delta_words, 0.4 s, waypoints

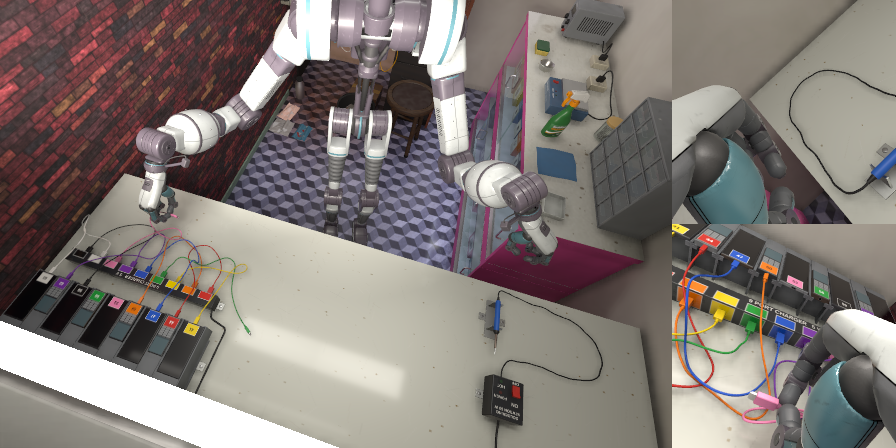R -527 999 600, 9 99 -4, -47 1 -88, 0, tips 24 49 133, 28 66 136, 9 56 79. L 610 902 425, 1 100 0, -84 1 54, 3, tips 24 -41 133, 27 -75 135, 9 -55 93. Base. Camera 1102, 4 86 50, 100 -5 0

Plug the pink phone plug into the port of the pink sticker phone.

R left 36 up 20 near 85 cw 30 tipleft 1t502512494i502488493m500500500 L right 1 tipaway 0 close 1t500500501i500500501m500500501 B500500500
